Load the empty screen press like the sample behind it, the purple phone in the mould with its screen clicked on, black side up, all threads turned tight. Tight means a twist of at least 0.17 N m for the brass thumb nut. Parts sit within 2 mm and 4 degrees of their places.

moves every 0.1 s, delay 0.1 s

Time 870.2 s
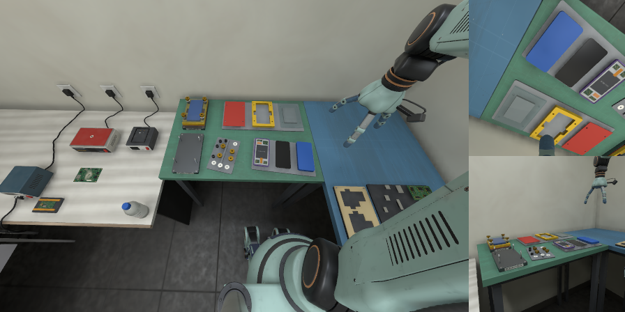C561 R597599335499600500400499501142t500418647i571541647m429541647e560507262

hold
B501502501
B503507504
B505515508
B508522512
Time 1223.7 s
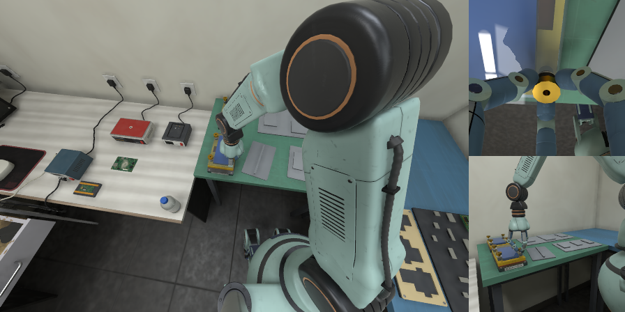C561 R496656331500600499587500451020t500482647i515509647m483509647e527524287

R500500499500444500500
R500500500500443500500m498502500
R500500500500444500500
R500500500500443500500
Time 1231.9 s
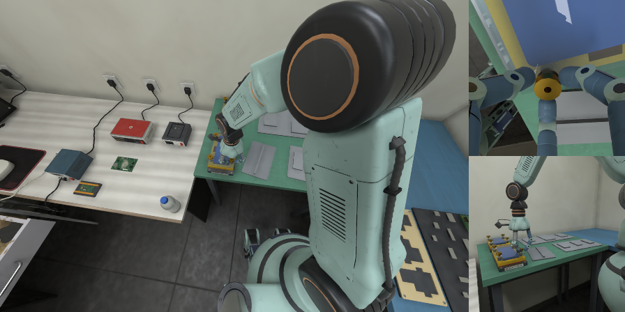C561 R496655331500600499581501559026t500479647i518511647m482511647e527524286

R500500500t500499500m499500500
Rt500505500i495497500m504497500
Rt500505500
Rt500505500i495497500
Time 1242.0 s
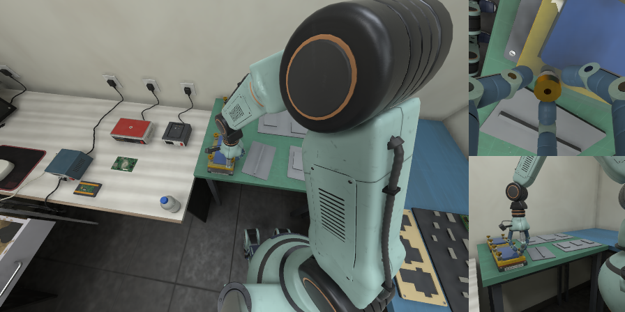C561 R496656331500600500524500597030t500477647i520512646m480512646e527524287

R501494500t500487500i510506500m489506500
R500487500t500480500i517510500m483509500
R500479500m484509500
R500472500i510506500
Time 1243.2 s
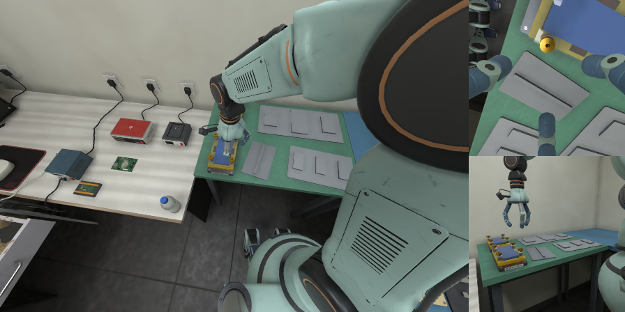C561 R496626331500600500524500597070t500457647i537521646m463522646e536513271

hold
hold
hold
hold
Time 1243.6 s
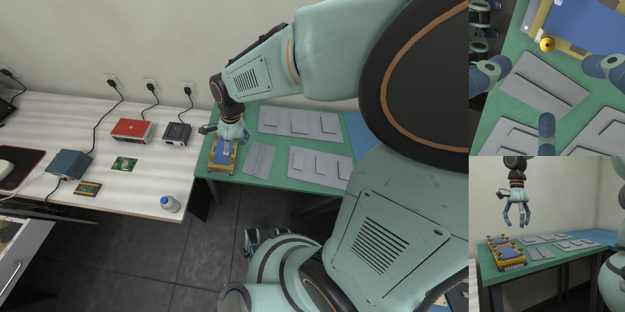C561 R496626331500600499524501597070t500457647i537521646m463522646e536513271

hold
hold
hold
hold
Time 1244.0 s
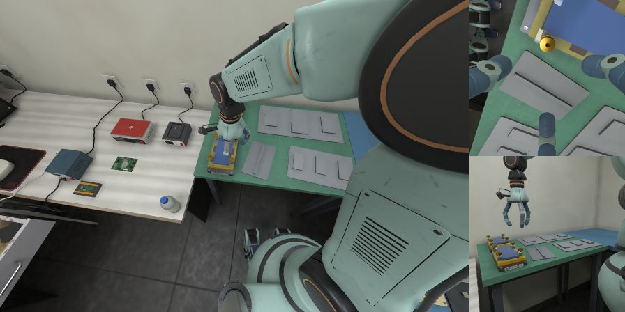C561 R496626331500600499524501597070t500457647i537521646m463522646e536513271

done
